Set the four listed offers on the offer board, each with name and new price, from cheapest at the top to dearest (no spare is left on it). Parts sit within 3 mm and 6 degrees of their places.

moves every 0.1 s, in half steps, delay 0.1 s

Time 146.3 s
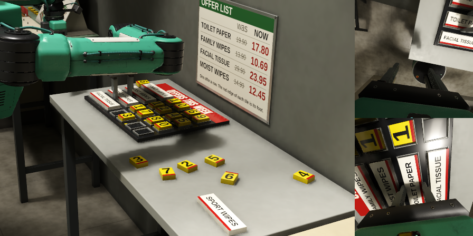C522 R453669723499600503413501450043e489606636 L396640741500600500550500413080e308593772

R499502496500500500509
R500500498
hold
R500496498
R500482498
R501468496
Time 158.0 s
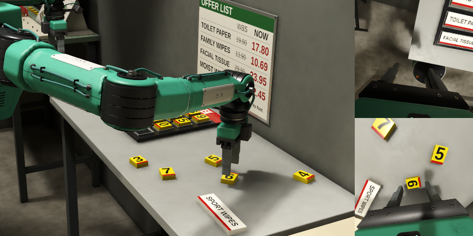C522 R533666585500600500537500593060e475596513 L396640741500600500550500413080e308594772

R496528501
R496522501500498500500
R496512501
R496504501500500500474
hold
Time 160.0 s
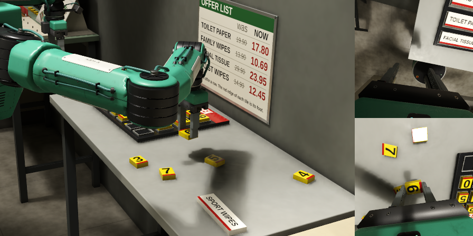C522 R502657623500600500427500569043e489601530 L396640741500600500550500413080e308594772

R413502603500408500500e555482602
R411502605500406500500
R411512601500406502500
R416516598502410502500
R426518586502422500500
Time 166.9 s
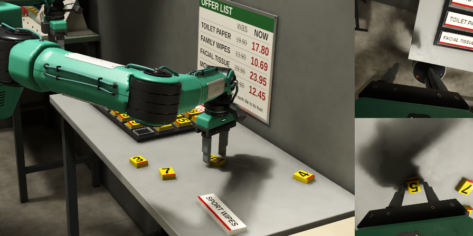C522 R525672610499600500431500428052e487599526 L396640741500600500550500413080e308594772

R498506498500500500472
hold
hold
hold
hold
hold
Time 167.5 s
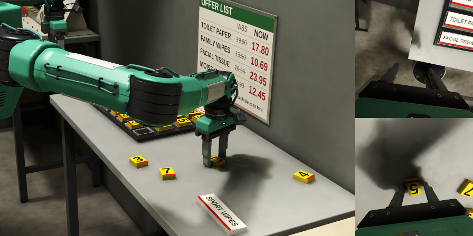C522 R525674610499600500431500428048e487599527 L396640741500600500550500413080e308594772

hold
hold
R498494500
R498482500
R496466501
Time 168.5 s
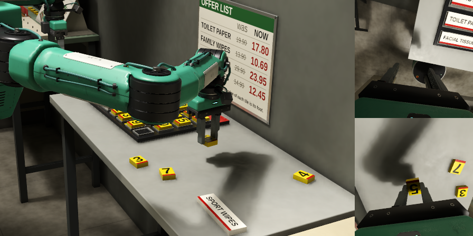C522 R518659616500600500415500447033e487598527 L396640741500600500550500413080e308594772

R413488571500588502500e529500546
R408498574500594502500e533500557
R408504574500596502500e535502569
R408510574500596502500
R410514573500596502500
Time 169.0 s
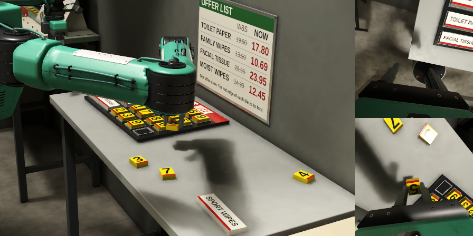C522 R495658636500600500405500530033e495598540 L396640741500600500550500413080e308594772

R416518566500588502500
R429518556500574502500
R448514540500554500500
R466508524500536500500
R482504511500520502500e504498524
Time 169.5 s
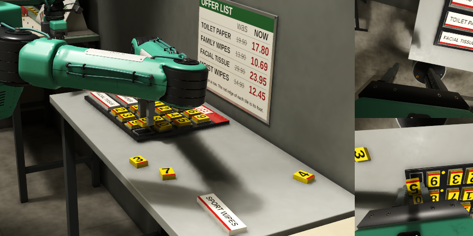C522 R476663651500600499445501584033e502602561 L396640741500600500550500413080e308594772

R492500503
R498498500502500500500
hold
hold
hold
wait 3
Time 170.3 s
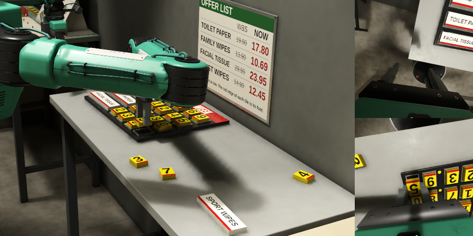C522 R475663652500600500450500586033e502602563 L396640741500600500550500413080e308594772

hold
R500498498
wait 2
R500512498
R502526498498500498500
R502526498
R500520498
R498514498
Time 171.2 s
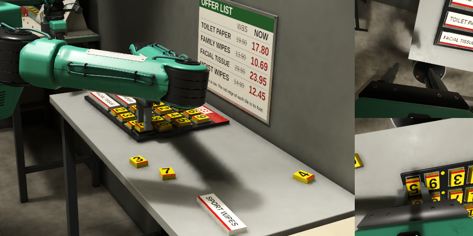C522 R475668652500600499450501586033e502604563 L396640741500600500550500413080e308594772

R498510498
R500508498
R500504498500500500510
R500502498500500500509
hold
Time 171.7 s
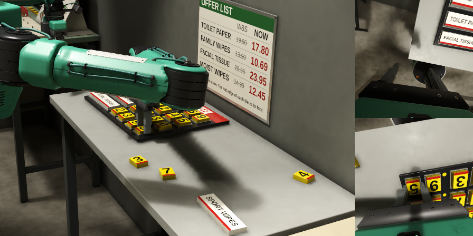C522 R475670652501600500450501586033e502605564 L396640741500600500550500413080e308594772

R500500498
R500496498
R499482496
R499466496
R495448497
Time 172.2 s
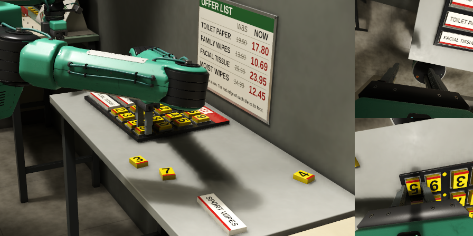C522 R475668652500600499450501586042e502604563 L396640741500600500550500413080e308594772

R496436499500500500538
R491430497
R489426494
R486426490e502468502
R484432491e500468502
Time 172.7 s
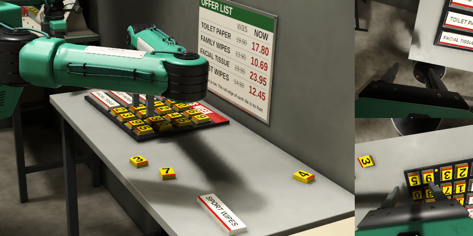C522 R474652651500600500450501586080e502598563 L396640741500600500550500413080e308594772

R486450492
R489470494
R491486496
hold
R495498497502500500500
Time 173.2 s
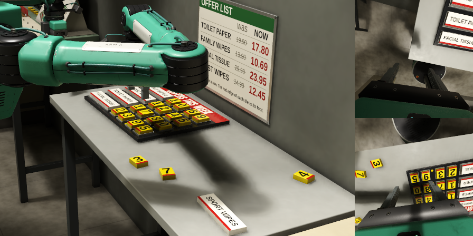C522 R471640650500600499450501586080e502593562 L396640741500600500550500413080e308594772

hold
hold
hold
hold
hold
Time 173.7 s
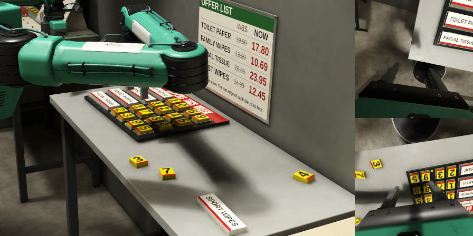C522 R470640649501600500450500586080e502593562 L396640741500600500550500413080e308594772

hold
hold
hold
hold
hold
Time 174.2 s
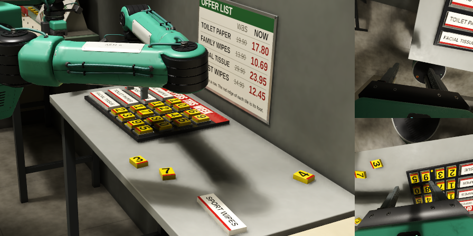C522 R470640649500600500450500586080e502593562 L396640741500600500550500413080e308594772

done
